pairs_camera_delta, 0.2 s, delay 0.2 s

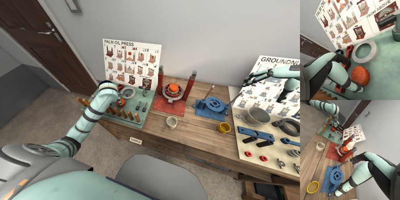R 375 -28 335, 5 58 81, -67 -58 46, 81, tips 13 -10 103, 18 89 104, 3 90 105. L -194 -5 633, 6 58 81, 38 74 -55, 72, tips 13 3 105, 18 -81 105, 3 -81 105. Base. Head 18 46. Camera 568, -5 -58 -81

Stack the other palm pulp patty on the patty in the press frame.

R: position x=+0 y=+0 z=+0 thumb thumb_x=+0 thumb_y=+0 thumb_z=+0 index index_x=+0 index_y=+0 index_z=+0 | L: position x=+1 y=+6 z=+7 rotation rx=+0.0 ry=-0.1 rz=+0.1 grip=-1 thumb thumb_x=+0 thumb_y=-1 thumb_z=+0 index index_x=+0 index_y=+1 index_z=+0 middle middle_x=+0 middle_y=+0 middle_z=+0 | head pan=-0.1 tilt=+0.0
